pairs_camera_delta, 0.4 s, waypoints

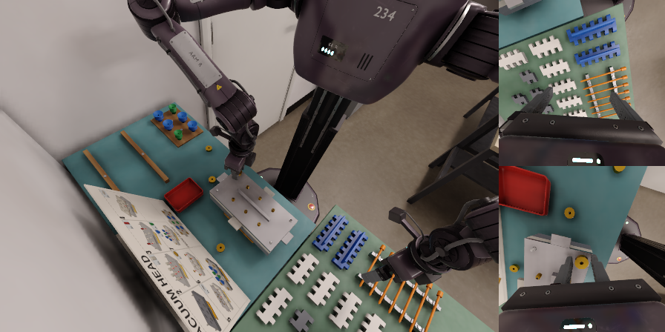R -37 18 749, -9 55 83, 42 -73 53, 35. L 331 245 547, -10 55 83, 92 -28 29, 110. Base. Camera 740, 9 -55 -83

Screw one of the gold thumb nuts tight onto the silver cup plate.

R: position x=+0 y=+0 z=-1 rotation rx=+4.4 ry=-27.4 rz=-41.3 | L: position x=+0 y=+0 z=+0
